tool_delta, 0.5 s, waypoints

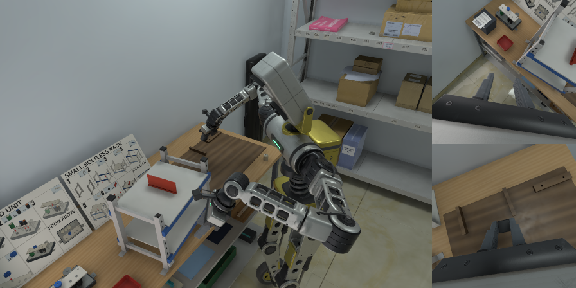R -97 976 1539, -36 86 35, 68 -1 73, 25. L -74 760 678, -54 84 5, 8 0 100, 43. Base. Camera 1943, -2 55 83, 100 3 0

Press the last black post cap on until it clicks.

R463334407528500452476 L500500500 B500500500
